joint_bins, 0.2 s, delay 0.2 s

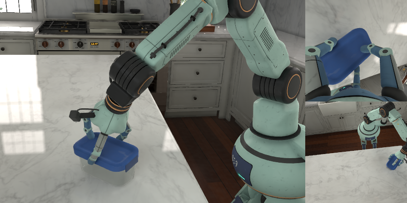R joints -29 32 83 -41 62 151, 557 159 1014, 29 -43 -85, -26 -89 37, 80, tips 0 -59 146, 18 10 142, -53 34 146. Torso joints 268. Camera 571 919 1421, -19 -91 -36, -98 18 4

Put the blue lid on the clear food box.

128 126 131 127 127 129 116 128 128 128 128 128 128 128 128 128 128
